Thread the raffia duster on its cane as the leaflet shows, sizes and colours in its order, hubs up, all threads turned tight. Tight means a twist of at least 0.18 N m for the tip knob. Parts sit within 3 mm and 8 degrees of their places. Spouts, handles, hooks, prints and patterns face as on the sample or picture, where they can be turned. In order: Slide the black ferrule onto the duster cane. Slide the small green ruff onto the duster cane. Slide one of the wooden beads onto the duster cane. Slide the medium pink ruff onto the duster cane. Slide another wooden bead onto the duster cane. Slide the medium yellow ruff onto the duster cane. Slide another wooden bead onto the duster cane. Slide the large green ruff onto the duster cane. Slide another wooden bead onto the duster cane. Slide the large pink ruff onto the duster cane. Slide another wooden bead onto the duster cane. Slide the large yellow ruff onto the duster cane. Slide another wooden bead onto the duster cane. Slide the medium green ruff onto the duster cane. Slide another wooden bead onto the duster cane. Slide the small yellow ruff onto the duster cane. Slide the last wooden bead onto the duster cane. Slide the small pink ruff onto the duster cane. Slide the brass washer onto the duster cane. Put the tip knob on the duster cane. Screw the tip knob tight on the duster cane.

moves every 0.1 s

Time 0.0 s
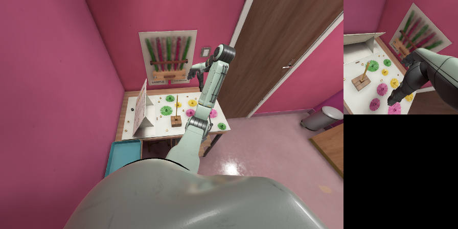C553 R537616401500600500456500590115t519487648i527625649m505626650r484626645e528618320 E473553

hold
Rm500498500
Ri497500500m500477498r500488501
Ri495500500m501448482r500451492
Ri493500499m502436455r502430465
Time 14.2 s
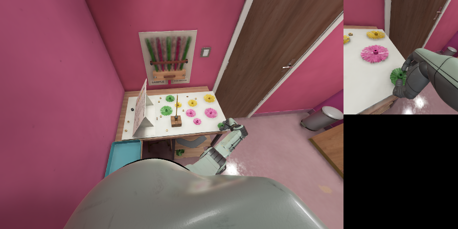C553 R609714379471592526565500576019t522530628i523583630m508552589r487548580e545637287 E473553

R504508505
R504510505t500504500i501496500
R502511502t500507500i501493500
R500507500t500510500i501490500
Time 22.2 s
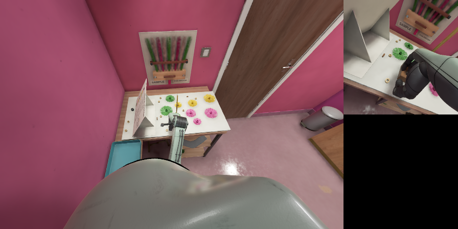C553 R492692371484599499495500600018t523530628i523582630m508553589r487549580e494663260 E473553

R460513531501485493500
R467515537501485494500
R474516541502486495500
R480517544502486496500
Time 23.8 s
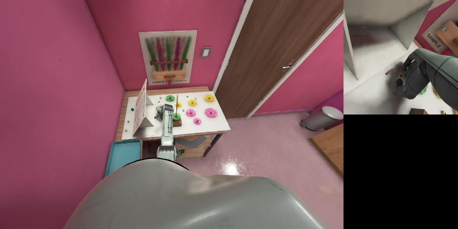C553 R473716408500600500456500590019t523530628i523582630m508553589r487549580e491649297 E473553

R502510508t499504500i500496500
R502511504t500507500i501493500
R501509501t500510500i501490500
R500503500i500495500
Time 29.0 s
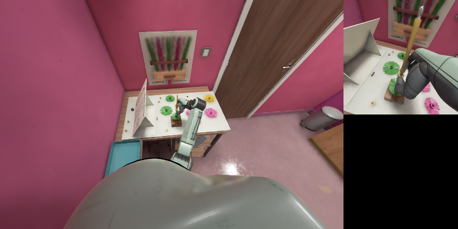C553 R508677392458591498498501600006t523537629i524571630m508554576r487551568e508653287 E473553

R500546500
R500536500t500502499i500497499
R500523500t500499500i500499500
R500512500i500501500
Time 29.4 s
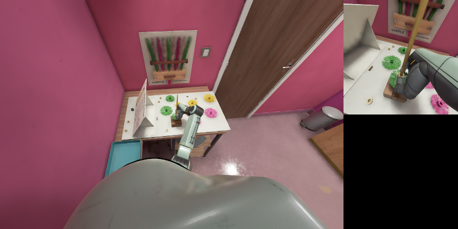C553 R508691392458591499498500600007t523536629i524571631m508554576r487551568e507654284 E473553

Rt500499500
R500500500t500499500i500501500
Rt500498500i500502500
Rt500494501i499507500m500500501r500499501
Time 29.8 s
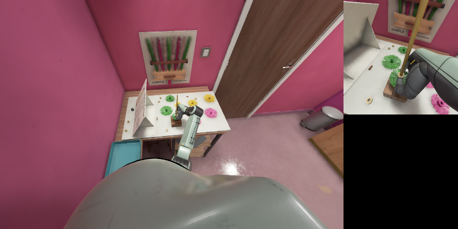C553 R508691392458591499498500600010t522534629i524573630m508554576r487551568e507655283 E473553

Rt500495500i499508500m500499506r500498506
Rt500498500i499505500m500500507r500497508
R502499500i500502500m500500507r500498508
R512495500t500499500i500503500m500500507r500499506
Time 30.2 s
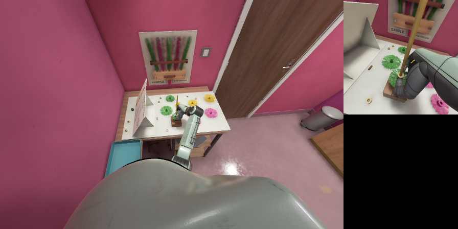C553 R509691392458591499498500600017t522531629i523580630m508553584r487548576e507655283 E473553

R523493502500501500500m500499506r500500504
R533499510500505500500
R538508518500509500500m500500502
R538515525500513499500
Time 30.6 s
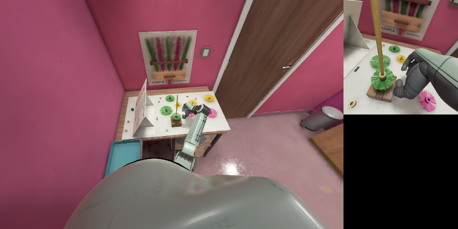C553 R524692398458591503508500600019t522529629i523583630m508552589r487548579e512652288 E473553

R536521529500515498500
R534523530500516498500
R532523529500516498500
R527525525500514497500
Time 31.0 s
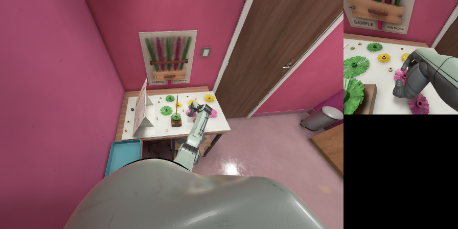C553 R539702411461591511530501595019t522529629i523583630m508553589r487548579e518645296 E473553

R521527520501511497500
R512527514501506498500
R505523508
R501514503
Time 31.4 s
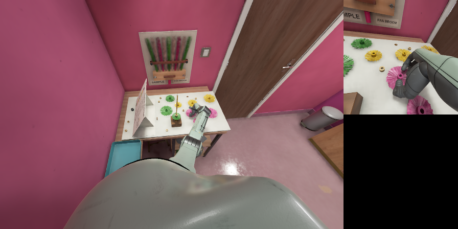C553 R544713416463592514537501593019t522529629i523583630m508553589r487548579e521639304 E473553

hold
hold
hold
R500505504
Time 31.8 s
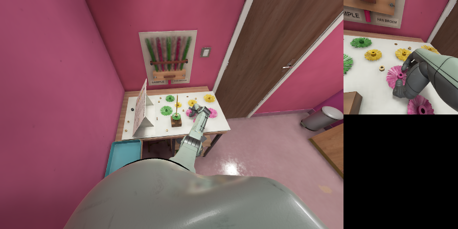C553 R544714416464592515537500593019t522529629i523583630m508553589r487548579e521639304 E473553

R502510507t500502500i500498500
R502511506t500506500i500495500
R501510502t500509499i501492500
R500506500t500509500i501495500
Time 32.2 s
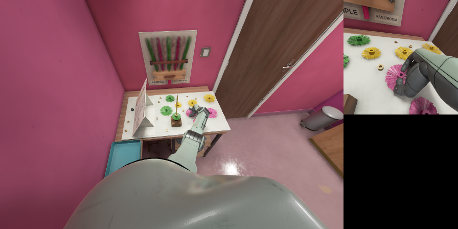C553 R545718418464592514537500593012t522535629i523578630m508553589r487548579e523633309 E473553

Ri501495500
Rt500495500i499500500
Rt500495499i500497499m500500498r500500499
Rt500498498i501496498m500500496r500500496
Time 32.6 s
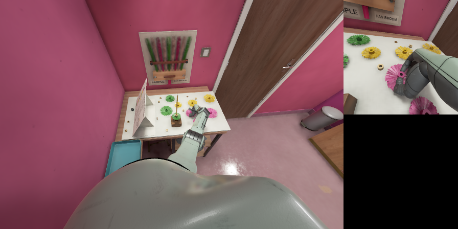C553 R545718418464592515537500593010t523535628i524575630m508553589r487548579e524633309 E473553

Rt500503498i501495498
Rt499502500i500498500m500500496r500500496
R499497500t500502500i500498500m500500496r500500497
R499487500m500500496r500500497
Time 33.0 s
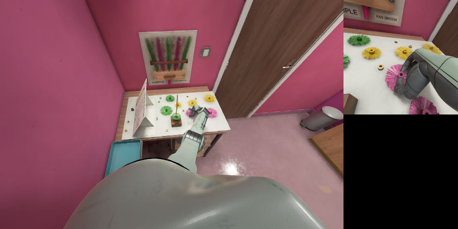C553 R545717418464592515537500593007t523536628i524573630m508553583r487548574e523634309 E473553

R499476499i500497499m500500497r500501497
R498468497500499500500
R496463496500498500500t500502500i501496499r500502499
R493459494500497501500m500500499r500501499
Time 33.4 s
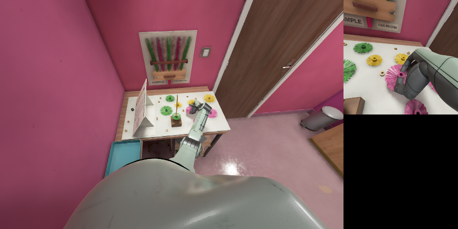C553 R544702417464592514536499593007t523536628i524572630m508553580r487550571e520640303 E473553

R490455492500495501500t500503499i501495498m500501497r500501498
R488452491499495501500t500504498
R488450490499496500500t500505498i501494498m500501497r500501498
R487451490i501494497r500501498
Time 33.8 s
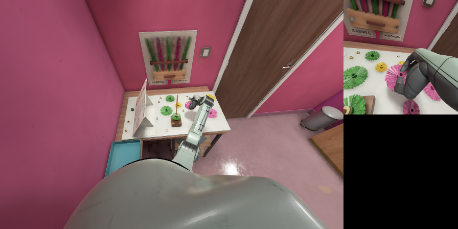C553 R539684413464592512531499595007t523537628i524572630m508554577r487551569e518644299 E473553

R486451490t500505498i501493497
R486451490m500500499
R486451489500501501500
R485451489500502501500
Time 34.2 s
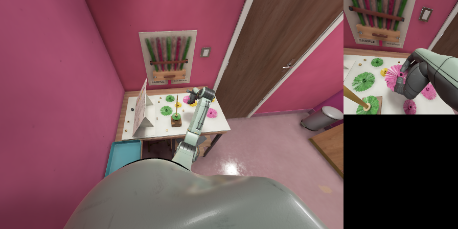C553 R532659408464592513532499595007t523537628i524572631m508554576r487551568e516644298 E473553

R484451489499503501500
R485451490499503501500
R485451490499503501500
R483453489499503501500
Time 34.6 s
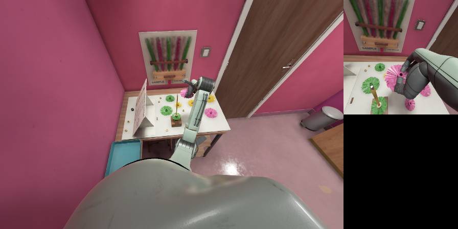C553 R526640403464592515537499593007t523537628i524572631m508554576r487551568e515642302 E473553

R480457487499503500500
R476467484
R471480481
R471492482499498501500
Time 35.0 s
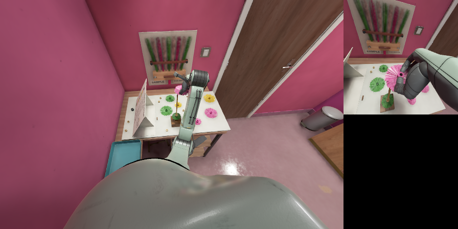C553 R514626395465592516540499592007t523537628i524572631m508554576r487551568e511641305 E473553

R475501485499497501500
R483504490500497500500
R493503496500498500500t500504499i501494498
Ri501495498
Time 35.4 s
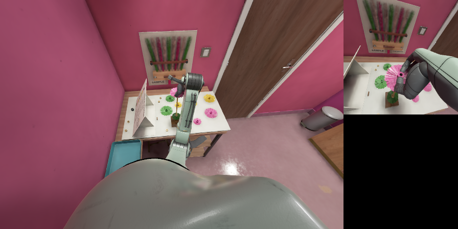C553 R508627392464592515537499593007t523537628i524572631m508554576r487551568e508644303 E473553

Rt500502499i501497498m500500501r500500501
Rm500499503r500499502
R500503500m500499504r500499503
R500509500
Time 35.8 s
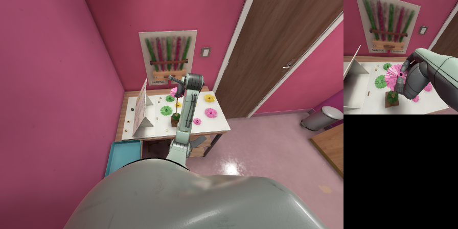C553 R508628392464592515537500593007t523537628i524572631m508553579r487551570e508644302 E473553

R501514501
R501515501
R500521500
R500530500
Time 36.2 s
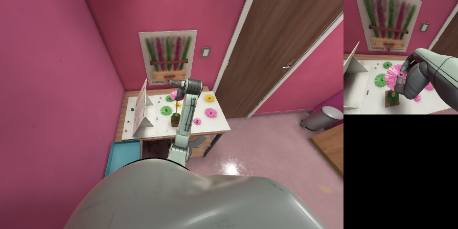C553 R509637392464592514537500593007t523537628i524572631m508553580r487551571e506647298 E473553

R499538500
R499544499
R500548499i500496498m500500501r500499501
R500549500500500500500t500503499i501495498
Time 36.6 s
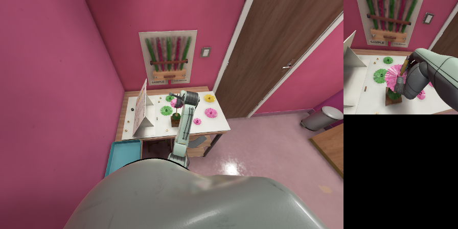C553 R509657392464592514536500593007t523537628i524572630m508553580r487550571e504653287 E473553

R500550500m500500499r500500499
R500549500t500504499i501494498m500501497r500501498
R500546499i501494497r500501497
R500542499t500505498i501493497m500501497r500501498
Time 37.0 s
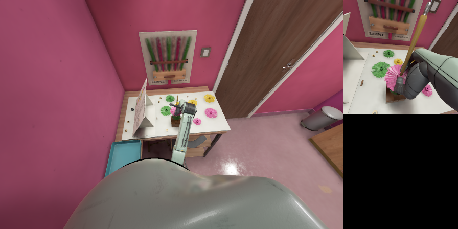C553 R508678392464592514536501593007t523537629i524572631m508554578r487551569e501657278 E473553

R500534500t500503499i501497498m500500499r500500499
R500522500t500500499i500501500m500499502r500499502
R500511500t500499500m500499502
R500504499i500501500r500500501
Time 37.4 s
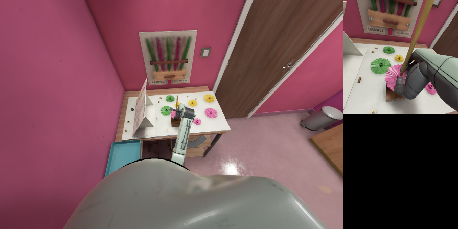C553 R509686392464592514536500593008t523536629i524573631m508553579r487550570e500659275 E473553

R500501499t500499500
Rt500498500i500501500
Rt500494500i499505499m500500501r500500501
Rt500494500i499507499m500499505r500499505
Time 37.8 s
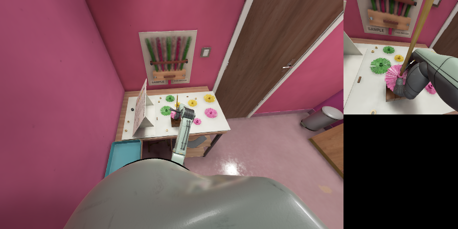C553 R509687392464592514537500593014t523531629i524577630m508553579r487550571e500659274 E473553

Rt500498500i499506500m500500507r500499506
Rm500500507r500499506
Rt499500500i499502500m500500506r500499505
R506497498i499502500
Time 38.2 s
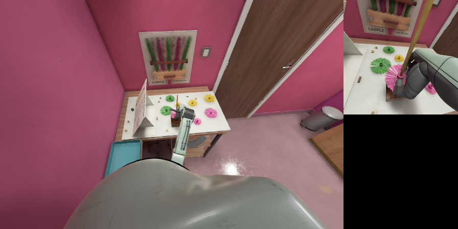C553 R509686392464592514537500593017t523531629i523581630m508553587r487549578e500659274 E473553

R516494494
R521488486500498499500r500500501
R518481475499495497500
R511476466497492494500
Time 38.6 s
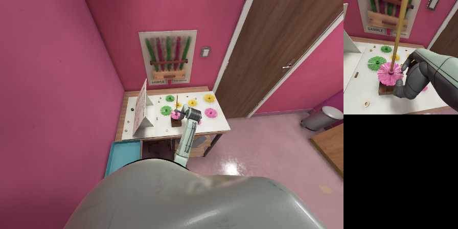C553 R517680383466593512532500595019t522530629i523583630m508552589r487548580e502659272 E473553

R501474462497489491500
R496474461497488490500
R495474461497488491500
R496478467498489493500
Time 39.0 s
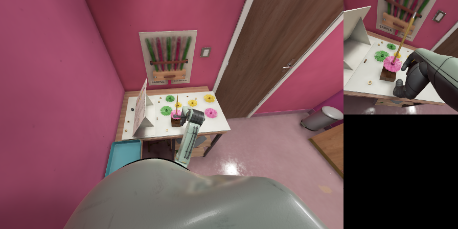C553 R516668366479598504516499599019t522530629i523583630m508552589r487549580e501661267 E473553

R497484475498492495500
R498490486498495497500
R499496495
hold
